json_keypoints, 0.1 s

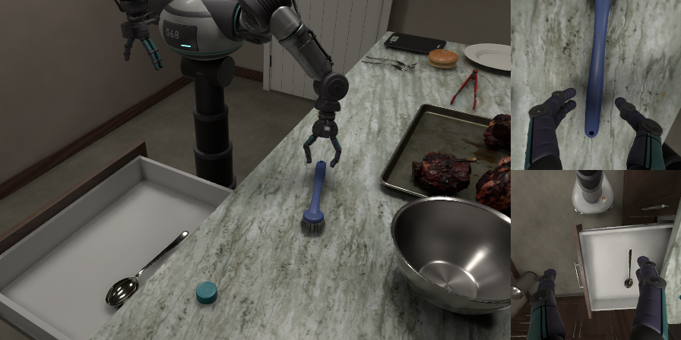R 275 11 232, 0 0 -100, 0 100 0, 83, tips 0 -50 96, 8 49 97, -8 49 97. L 215 462 63, 31 9 -95, 31 -95 0, 42, tips 0 27 96, 8 -26 97, -8 -26 97. Camera 990 727 632, -70 -40 -60, -50 87 0
{"right": {"points": [275.0, 11.0, 352.4, 275.2, -40.6, 232.4, 275.1, 62.6, 232.5], "thumb": [0.0, -49.8, 96.1], "index": [7.6, 49.0, 96.9], "middle": [-7.6, 49.0, 96.9]}, "left": {"points": [177.8, 450.3, 177.0, 224.3, 432.3, 63.6, 205.5, 491.1, 63.3], "thumb": [0.0, 26.7, 96.3], "index": [7.6, -26.3, 96.9], "middle": [-7.6, -26.3, 96.9]}}

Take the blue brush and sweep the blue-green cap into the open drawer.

{"right": {"points": [275.0, 11.1, 352.4, 275.2, -40.5, 232.4, 275.1, 62.7, 232.4]}, "left": {"points": [182.1, 451.6, 163.7, 227.0, 438.0, 50.2, 211.2, 487.8, 50.0], "thumb": [0.0, 21.9, 96.3], "index": [7.6, -21.5, 96.9], "middle": [-7.6, -21.5, 96.9]}}
